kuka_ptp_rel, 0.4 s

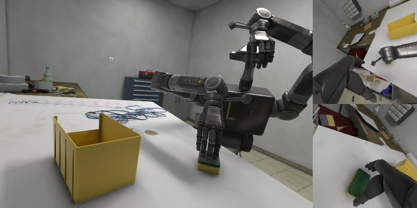R joints 124 41 -97 101 71 -73 64, 617 -157 63, 0 0 -100, 100 0 0, 96, tips 15 -12 123, 21 106 124, 4 106 125, -13 107 122, -28 104 102. L joints 157 6 -80 78 101 -104 75, 434 -56 350, 0 0 -100, -100 0 0, 96, tips 15 12 123, 21 -106 124, 4 -106 125, -13 -107 122, -28 -104 102. Torso joints 113. Camera 1165 -204 278, -95 -27 -17, -29 95 11

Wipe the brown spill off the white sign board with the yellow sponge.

R: PTP_REL {A1 -1.66, A2 -0.01, A3 -2.21, A4 0.82, A5 -2.53, A6 2.39, A7 2.13}
L: PTP_REL {A1 -0.07, A2 0.07, A3 -0.02, A4 0.13, A5 0.00, A6 0.05, A7 0.06}
